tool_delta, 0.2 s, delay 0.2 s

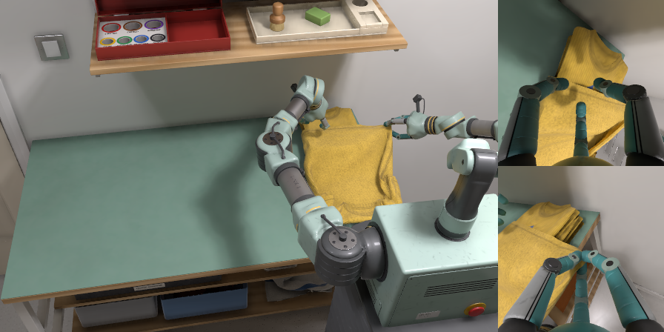R 499 1143 1371, -67 47 57, 70 66 27, 0, tips 0 -5 148, 5 4 148, -10 7 148. L 237 1098 1346, 21 85 48, 34 -53 78, 44, tips 0 30 147, 26 -15 146, -26 -15 146. Base. Camera 1993, 1 70 71, 100 -1 0

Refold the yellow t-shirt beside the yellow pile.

R503505496499501501539t500529479i469481470m534479471 L500500500500500500501t500500500i500500500m500500500 B500500500
